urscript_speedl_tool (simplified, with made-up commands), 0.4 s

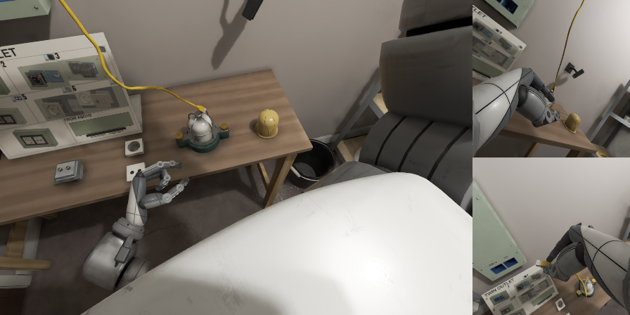R -284 11 306, -64 68 35, 48 1 88, 2, tips 16 37 134, 18 60 136, 7 49 68, -11 47 60. L -136 465 219, 83 17 53, 46 34 -82, 12, tips 15 -31 134, 17 -70 135, 7 -47 80, -11 -44 71. Base. Head -31 60. Camera 1398, 0 87 49, 100 0 0

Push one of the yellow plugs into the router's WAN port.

right: speedl(in_tool([-0.011, -0.017, -0.010, -0.02, -0.01, 0.00]), a=5)
right: rq_move(255)
right: set_thumb([-0.005, -0.047, 0.025])
right: set_index([-0.009, 0.045, 0.030])
right: set_middle([0.000, 0.000, 0.000])
right: set_ring([0.000, 0.000, 0.000])
left: speedl(in_tool([-0.001, -0.001, 0.000, 0.00, 0.00, 0.00]), a=5)
left: rq_move(225)
left: set_thumb([0.000, 0.000, 0.000])
left: set_index([0.000, 0.000, 0.000])
left: set_middle([0.000, 0.000, 0.000])
left: set_ring([0.000, 0.000, 0.000])
set_base([0.000, 0.000, 0.000])
set_head([0.00, 0.00])
